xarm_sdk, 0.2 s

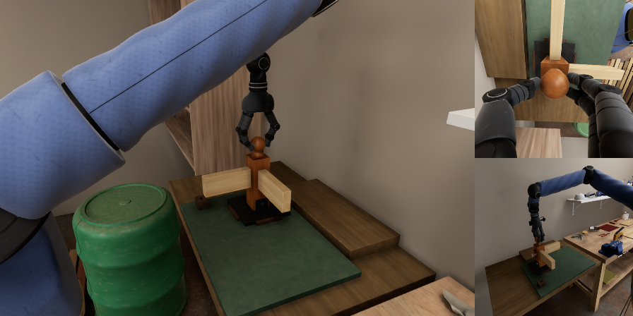R 817 26 263, -1 -1 -100, -93 36 0, 44, tips 0 -34 177, 15 32 178, -15 32 178. Base. Camera 104 -658 606, 62 69 -38, 74 -68 -2
arm.set_servo_cartesian([816.8, 25.9, 263.0, 179.8, -0.7, -111.2])
arm.set_gripper_position(245)
arm.move_thumb(0.0, -34.4, 176.6)
arm.move_index(15.2, 32.0, 178.1)
arm.move_middle(-15.2, 32.0, 178.1)
base.move(0.0, 0.0, 0.0)

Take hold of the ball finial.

arm.set_servo_cartesian([815.3, 25.1, 263.9, 180.1, -0.8, -135.7])
arm.set_gripper_position(161)
arm.move_thumb(0.0, -24.5, 173.7)
arm.move_index(15.2, 24.3, 176.1)
arm.move_middle(-15.2, 25.0, 175.8)
base.move(0.0, -0.1, 0.0)
